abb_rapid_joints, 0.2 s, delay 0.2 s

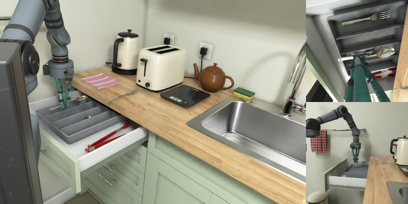R joints 17 -2 52 95 -11 39 -86, 599 -146 878, -1 0 -100, 88 -47 -1, 16. Torso joints 822. Base. Camera -445 -182 1407, 84 -31 -44, -31 -95 9
MoveAbsJ [16.6,-2.2,51.8,95.2,-10.5,38.9,-86.2], vmax, fine, tool0;
g_MoveTo 15.6;
Set_torso [822.4];
Set_base [0.0,0.0,0.0];

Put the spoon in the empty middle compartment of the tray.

MoveAbsJ [15.4,-2.6,57.1,90.0,-9.9,37.8,-84.6], vmax, fine, tool0;
g_MoveTo 0.0;
Set_base [-0.2,-0.1,0.0];
